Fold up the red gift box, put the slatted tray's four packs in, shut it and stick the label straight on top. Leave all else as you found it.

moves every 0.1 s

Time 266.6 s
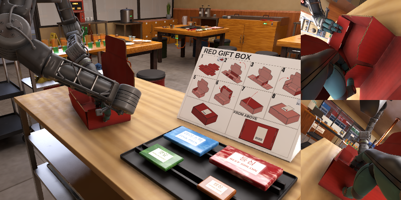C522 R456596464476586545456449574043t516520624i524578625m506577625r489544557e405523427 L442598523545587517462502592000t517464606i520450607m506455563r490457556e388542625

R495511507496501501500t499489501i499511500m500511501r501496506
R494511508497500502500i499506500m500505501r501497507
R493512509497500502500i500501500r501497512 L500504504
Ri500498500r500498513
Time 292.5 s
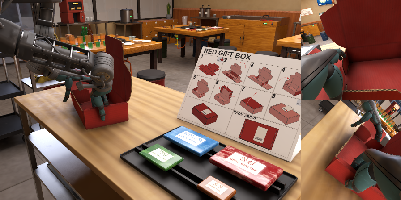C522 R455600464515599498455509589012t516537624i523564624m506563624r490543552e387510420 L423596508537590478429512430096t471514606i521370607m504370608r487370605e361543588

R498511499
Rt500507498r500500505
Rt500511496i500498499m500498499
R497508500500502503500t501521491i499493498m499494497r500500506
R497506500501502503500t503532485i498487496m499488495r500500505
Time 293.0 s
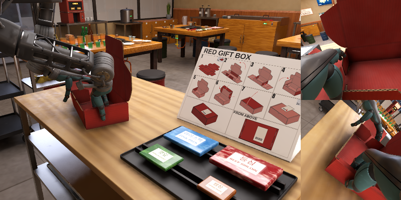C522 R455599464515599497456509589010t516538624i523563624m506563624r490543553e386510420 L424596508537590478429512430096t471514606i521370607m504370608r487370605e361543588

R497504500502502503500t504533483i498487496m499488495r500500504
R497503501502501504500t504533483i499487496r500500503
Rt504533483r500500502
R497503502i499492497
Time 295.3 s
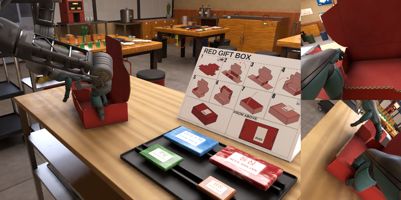C522 R454599464515599498456509589003t517539624i522558623m506557621r490543553e386510419 L423596508537590478429512430096t471514606i521370607m504370608r487370605e361543588

Rt503532483
hold
R499511501500501502500
R498508501504501504500
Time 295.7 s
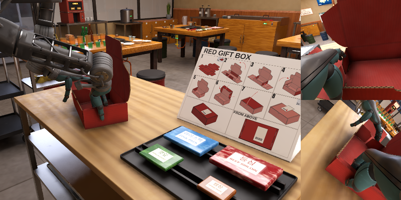C522 R454599464515599498456508590003t516539624i522558623m506557621r490543553e386510419 L423596508537590478429512430096t471514606i521371607m504370608r487370605e361543588

R498503500509502506500
R497499500511502508500
R496497500511502508500
R498501499507502505500m499493496
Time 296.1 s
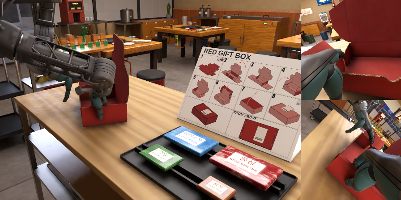C522 R453598464507599513458491590004t517540624i523559624m506558622r490544556e387511420 L423597508537590477429511430096t471514606i520374609m504370608r487370605e361543588

R500507499t502531484i499489495
R500512500
R499514500
R498515502495501501500
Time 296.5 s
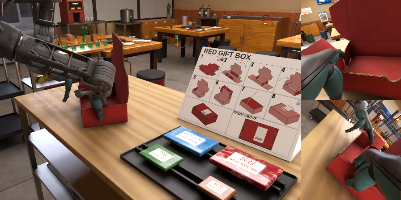C522 R453599464509599513457492590004t517539624i523559623m506557622r490544554e387512421 L423597508536590477429511430096t471514606i521374609m504369608r487370605e361543588

R497515504489501499500
R496516506487501497500
R495515507488501497500t502531483i498490496 Li499500500
R496515505492501499500
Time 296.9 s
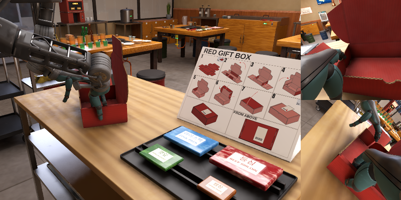C522 R453600465515599496458510590003t517540623i522559623m506557621r490543553e385510420 L423597508536590477429511430096t471514606i519374610m504369608r487370605e361543588

hold
hold
hold
R498510502 L495486502t543498517i502510509m500512510r500511510
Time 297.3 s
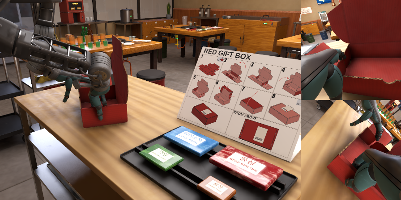C522 R453600465515599495458511590003t517540623i522559623m505557621r490543553e385509420 L423596508536590477429511430096t473515607i519374610m504370609r487370605e361543588

R498506502500500501500 L490471500t544498517
R499504501500500500500 L480462499i501512509m500513509r500512509
R499502501 L473461500501501500500i500513508m500513508r500514508
L471466506504506498500i500508504m500512507r500513507e488498514
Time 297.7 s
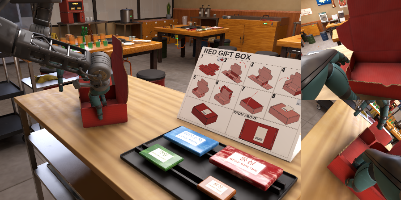C522 R453600465515599495458511590003t517540623i522560623m505558621r490543555e385509419 L416582507536590477429511431096t515512623i521388621m504385620r488385617e355542589

R500502502 L477473512506512496500t501499501m500501501r500506504e495501526
R503502502500498501500 L485482518508516496500t500493502i500503501m500498498r500503502e500503533
R505502502501497502500 L491489520509517496500t500501500i500502501m500503501
R508502502502496502500 L496493520508517495500t500496501m500504502
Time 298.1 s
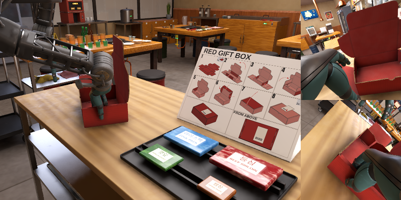C522 R454599465513599497455509589003t517541623i522560623m505558622r490544555e387510419 L409573515537591479416523452096t515510624i521394624m504391623r488393621e354543602

R508502502502496503500 L497494520508517495500t500503499m500505503
R508502502502496503500 L496495520508517496500
R507501501501496503500 L496495520508516496500m500501501
R508501502501496503500 L496496520508516496500
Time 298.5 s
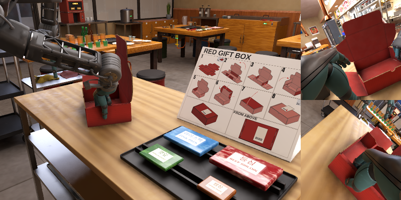C522 R457599466510599500451505587003t518541623i522561623m505558621r490544555e393511419 L407571522538590480409532474096t515511623i521394624m504394625r488393621e357542617

R507501502502496503500t502529485i499487496 L496496520508517496500t500501500e513494538
R508501501502496503500 L495497521507518496500
R507501501502496503500 L495498522507518496500
R505501501 L495500522506517496500
